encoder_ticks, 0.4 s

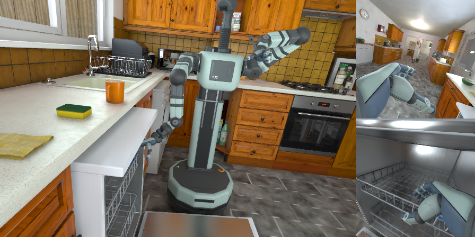R joints 82 12 8 79 49 38 108, 508 -417 654, 67 -9 -74, -6 -100 6, 51, tips 13 8 105, 18 71 106, 3 71 105, -10 72 102. L joints 145 37 67 136 55 42 58, 493 45 1174, 55 -76 -36, -84 -51 -20, 81, tips 13 10 103, 18 -89 104, 3 -89 105, -11 -90 102. Torso joints 682. Camera 1370 -296 1166, -95 5 -32, 1 99 10
2978,2185,2138,2952,2605,2477,3280,51,13,8,105,18,71,106,3,71,105,-10,72,102,3696,2467,2814,3596,2669,2521,2708,81,13,10,103,18,-89,104,3,-89,105,-11,-90,102,682

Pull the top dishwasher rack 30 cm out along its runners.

2908,2207,2145,2893,2665,2455,3307,51,13,8,105,18,72,106,3,71,105,-10,72,102,3696,2467,2814,3596,2668,2522,2707,81,13,10,103,18,-89,104,3,-89,105,-11,-90,102,682
